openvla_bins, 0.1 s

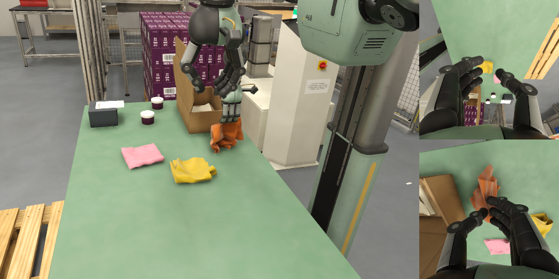R 62 -78 1112, -8 79 61, 24 61 -76, 1, tips 0 -11 144, 23 5 147, 0 8 147, -23 7 146. L 3 -105 586, -6 80 59, -97 9 -22, 23, tips 0 21 145, 23 -19 147, 0 -19 146, -23 -19 146. Base. Camera 587, 4 -88 -48

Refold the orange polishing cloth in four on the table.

130 135 124 132 128 129 0 128 128 128 128 128 128 128 128 128 128 128 128 128 128 128 128 128 128 46 128 128 128 128 128 128 128 128 128 128 128 128 128 128 128
